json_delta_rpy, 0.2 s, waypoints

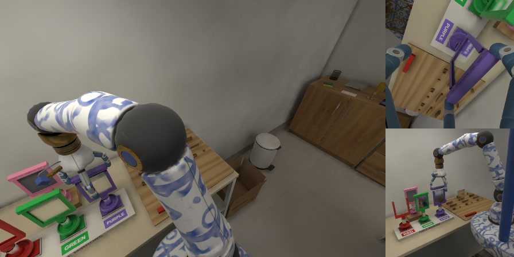R 460 192 1134, -2 1 -100, 100 -1 -2, 122, tips 0 -68 146, 61 35 146, -61 34 146. Base. Camera 9 101 1618, 62 -45 -65, -59 -81 0

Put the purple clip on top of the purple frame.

{"arm": {"position": {"x": -1.0, "y": 2.0, "z": -5.8}, "rotation": {"roll": 0.3, "pitch": 0.3, "yaw": 0.0}, "grip": 0.76, "thumb": {"thumb_x": 0.0, "thumb_y": -0.8, "thumb_z": -0.3}, "index": {"index_x": -16.5, "index_y": -2.2, "index_z": 2.0}, "middle": {"middle_x": 16.4, "middle_y": -2.1, "middle_z": 2.0}}}
